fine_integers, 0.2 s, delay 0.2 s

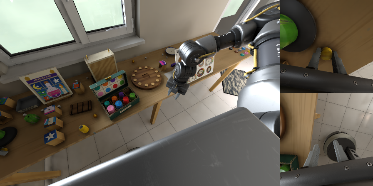R 381 -339 139, 0 0 -100, -83 -56 0, 39. L 436 659 27, 0 0 -100, -72 -70 0, 30. Base. Head -20 54. Camera 119 -25 659, 55 -20 -81, -34 -94 0
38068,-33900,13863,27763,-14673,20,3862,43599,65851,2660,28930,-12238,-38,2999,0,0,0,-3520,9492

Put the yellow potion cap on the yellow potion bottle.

38029,-33947,13863,27769,-14677,23,3862,43360,63066,8882,28148,-13986,15,0,2,0,-2,-3499,9491
